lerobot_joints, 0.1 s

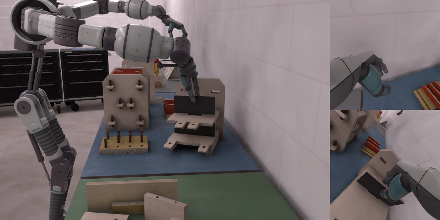R joints 94 63 -92 60 129 -60 -91, 781 -570 221, 24 -6 -97, 34 94 3, 5, tips 22 45 153, 33 70 155, 9 70 155. L joints 129 60 -122 85 117 -38 22, 812 356 415, -1 -47 -88, -100 2 -1, 42, tips 21 -27 153, 34 -89 154, 9 -89 154. Torso joints 542. Base. Camera 549 -2011 565, 7 96 -26, 100 -7 -1
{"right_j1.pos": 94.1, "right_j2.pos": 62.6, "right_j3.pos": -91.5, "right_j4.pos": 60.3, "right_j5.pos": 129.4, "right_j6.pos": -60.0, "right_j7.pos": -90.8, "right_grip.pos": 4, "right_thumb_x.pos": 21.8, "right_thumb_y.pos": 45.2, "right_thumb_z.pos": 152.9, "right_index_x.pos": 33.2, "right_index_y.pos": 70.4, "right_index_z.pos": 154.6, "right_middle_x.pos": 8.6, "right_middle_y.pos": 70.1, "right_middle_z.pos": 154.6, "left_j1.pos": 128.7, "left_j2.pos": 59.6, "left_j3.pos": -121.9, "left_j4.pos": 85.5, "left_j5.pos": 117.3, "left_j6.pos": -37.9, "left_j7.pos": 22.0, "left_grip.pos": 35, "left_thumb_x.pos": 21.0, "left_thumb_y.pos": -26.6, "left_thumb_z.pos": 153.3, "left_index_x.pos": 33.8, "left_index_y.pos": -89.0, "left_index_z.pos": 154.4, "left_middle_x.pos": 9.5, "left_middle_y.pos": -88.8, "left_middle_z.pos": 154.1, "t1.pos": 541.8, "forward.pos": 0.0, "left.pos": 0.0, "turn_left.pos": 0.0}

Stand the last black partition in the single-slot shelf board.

{"right_j1.pos": 93.8, "right_j2.pos": 61.8, "right_j3.pos": -91.1, "right_j4.pos": 58.2, "right_j5.pos": 130.4, "right_j6.pos": -61.7, "right_j7.pos": -91.3, "right_grip.pos": 0, "right_thumb_x.pos": 24.0, "right_thumb_y.pos": 56.8, "right_thumb_z.pos": 149.0, "right_index_x.pos": 32.0, "right_index_y.pos": 63.7, "right_index_z.pos": 152.4, "right_middle_x.pos": 9.0, "right_middle_y.pos": 64.1, "right_middle_z.pos": 151.6, "left_j1.pos": 128.6, "left_j2.pos": 59.6, "left_j3.pos": -121.8, "left_j4.pos": 85.4, "left_j5.pos": 117.4, "left_j6.pos": -37.9, "left_j7.pos": 21.9, "left_grip.pos": 35, "left_thumb_x.pos": 21.1, "left_thumb_y.pos": -26.6, "left_thumb_z.pos": 153.3, "left_index_x.pos": 33.8, "left_index_y.pos": -89.0, "left_index_z.pos": 154.4, "left_middle_x.pos": 9.7, "left_middle_y.pos": -88.6, "left_middle_z.pos": 154.8, "t1.pos": 541.9, "forward.pos": 0.0, "left.pos": 0.0, "turn_left.pos": 0.0}
